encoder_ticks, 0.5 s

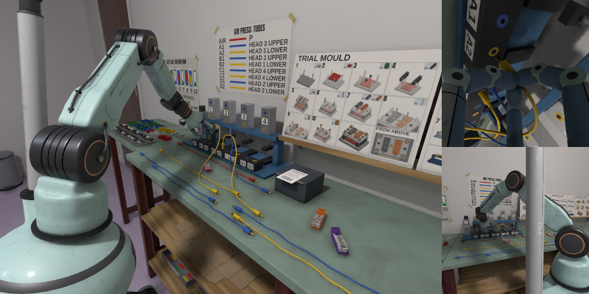R joints -40 38 86 -72 42 105, 581 315 96, 67 -18 -72, 70 -16 69, 1, tips 0 -7 130, 8 3 133, -9 3 133. Torso joints 202. Base. Camera -111 -610 438, 60 73 -34, 77 -64 -2
1598,2477,3029,1232,2531,3239,1,0,-7,130,8,3,133,-9,3,133,202,0,0,2048

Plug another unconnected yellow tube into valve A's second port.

1597,2488,3036,1202,2527,3275,0,0,-1,126,-6,-4,121,4,-2,123,202,0,0,2048
